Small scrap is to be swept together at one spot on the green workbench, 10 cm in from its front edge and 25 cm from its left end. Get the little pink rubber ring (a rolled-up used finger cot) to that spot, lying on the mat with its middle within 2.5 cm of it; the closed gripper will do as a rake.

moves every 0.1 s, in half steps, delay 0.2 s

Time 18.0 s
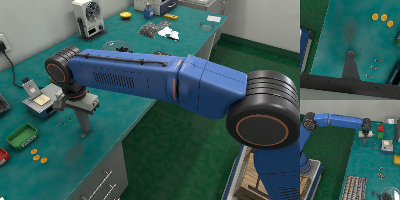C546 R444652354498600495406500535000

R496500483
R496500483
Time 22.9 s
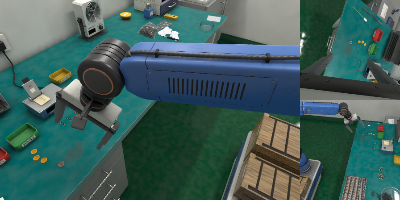C546 R453618328454588512418453532128

hold
hold
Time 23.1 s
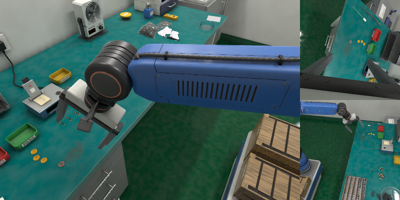C546 R454618328453587513419451531128

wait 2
R503494503
hold
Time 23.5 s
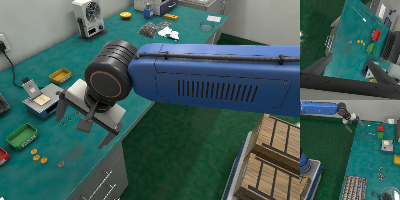C546 R454618328453587513418451531128

R503496503
hold
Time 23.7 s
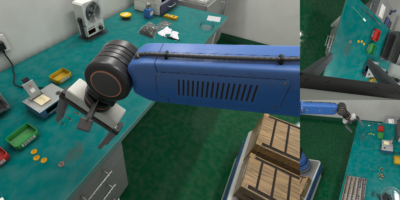C546 R454617329453587513418451531128

hold
hold
